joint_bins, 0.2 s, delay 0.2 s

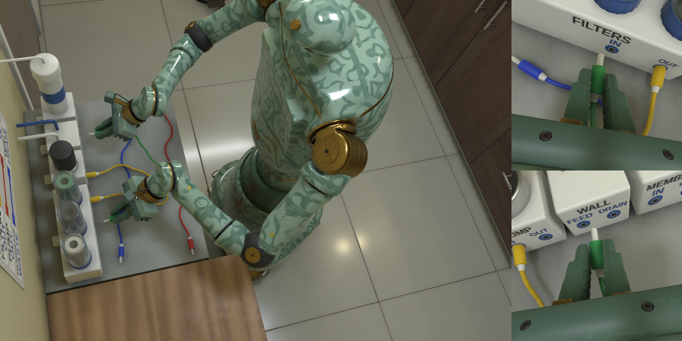R joints 40 18 -53 97 26 -94 -91, 576 -112 72, 72 -8 -69, -11 -99 -1, 14. L joints 46 27 -61 99 34 -93 -84, 574 148 68, 69 10 -71, 14 -99 0, 14. Torso joints 341. Base. Camera 565 698 1511, -25 -37 -89, -95 27 15

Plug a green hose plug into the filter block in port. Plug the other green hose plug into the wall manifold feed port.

129 127 125 121 125 138 125 0 127 126 126 122 122 137 126 0 128 128 128 128
